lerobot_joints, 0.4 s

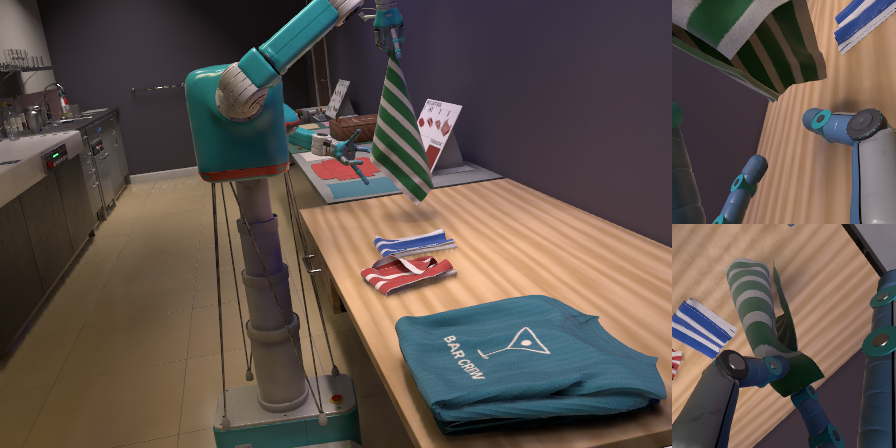R joints 125 25 -84 60 126 -91 58, 460 36 1310, 6 15 -99, 100 6 7, 0, tips 0 -4 119, 83 0 119, 0 4 120, -79 0 121. L joints 4 62 -45 128 140 5 -21, 368 165 983, 62 -76 -17, -78 -58 -24, 41, tips 0 27 123, 96 0 109, 0 -27 123, -96 0 108. Torso joints 530. Base. Camera 151 -1790 1357, 5 96 -29, 99 -8 -11
{"right_j1.pos": 124.9, "right_j2.pos": 25.1, "right_j3.pos": -84.0, "right_j4.pos": 59.6, "right_j5.pos": 125.9, "right_j6.pos": -91.0, "right_j7.pos": 58.5, "right_grip.pos": 0, "right_thumb_x.pos": 0.0, "right_thumb_y.pos": -4.0, "right_thumb_z.pos": 119.0, "right_index_x.pos": 82.7, "right_index_y.pos": 0.0, "right_index_z.pos": 119.0, "right_middle_x.pos": 0.0, "right_middle_y.pos": 3.8, "right_middle_z.pos": 119.8, "right_ring_x.pos": -79.0, "right_ring_y.pos": 0.0, "right_ring_z.pos": 120.7, "left_j1.pos": 4.4, "left_j2.pos": 62.5, "left_j3.pos": -44.6, "left_j4.pos": 128.5, "left_j5.pos": 140.4, "left_j6.pos": 5.4, "left_j7.pos": -20.6, "left_grip.pos": 32, "left_thumb_x.pos": 0.0, "left_thumb_y.pos": 26.9, "left_thumb_z.pos": 122.8, "left_index_x.pos": 96.3, "left_index_y.pos": 0.0, "left_index_z.pos": 108.5, "left_middle_x.pos": 0.0, "left_middle_y.pos": -27.0, "left_middle_z.pos": 122.9, "left_ring_x.pos": -96.4, "left_ring_y.pos": 0.0, "left_ring_z.pos": 108.5, "t1.pos": 530.4, "forward.pos": 0.0, "left.pos": 0.0, "turn_left.pos": 0.0}

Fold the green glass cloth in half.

{"right_j1.pos": 124.9, "right_j2.pos": 25.0, "right_j3.pos": -84.0, "right_j4.pos": 59.6, "right_j5.pos": 125.9, "right_j6.pos": -91.0, "right_j7.pos": 58.5, "right_grip.pos": 0, "right_thumb_x.pos": 0.0, "right_thumb_y.pos": 16.2, "right_thumb_z.pos": 101.9, "right_index_x.pos": 85.3, "right_index_y.pos": 0.0, "right_index_z.pos": 117.0, "right_middle_x.pos": 0.0, "right_middle_y.pos": -26.9, "right_middle_z.pos": 89.6, "right_ring_x.pos": -79.2, "right_ring_y.pos": 0.0, "right_ring_z.pos": 120.6, "left_j1.pos": 5.8, "left_j2.pos": 61.6, "left_j3.pos": -46.9, "left_j4.pos": 128.8, "left_j5.pos": 139.7, "left_j6.pos": 8.7, "left_j7.pos": -7.9, "left_grip.pos": 32, "left_thumb_x.pos": 0.0, "left_thumb_y.pos": 26.8, "left_thumb_z.pos": 122.9, "left_index_x.pos": 95.5, "left_index_y.pos": 0.0, "left_index_z.pos": 109.1, "left_middle_x.pos": 0.0, "left_middle_y.pos": -27.0, "left_middle_z.pos": 123.9, "left_ring_x.pos": -95.9, "left_ring_y.pos": 0.0, "left_ring_z.pos": 109.0, "t1.pos": 530.4, "forward.pos": 0.0, "left.pos": 0.0, "turn_left.pos": 0.0}
